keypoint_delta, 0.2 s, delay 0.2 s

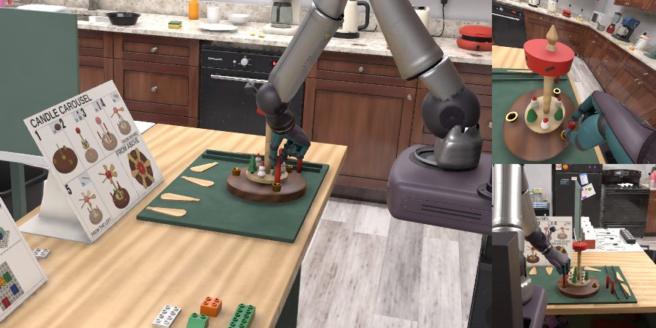R 110 569 1660, -22 94 26, 77 0 64, 4, tips 15 29 124, 17 53 126, 7 44 67, -10 41 61, -21 40 55. Base. Camera 689, 1 33 94, 100 -4 0

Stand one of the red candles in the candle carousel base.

R499508499503501502496501497t500505499i501495499m500500500r500500500l500500500
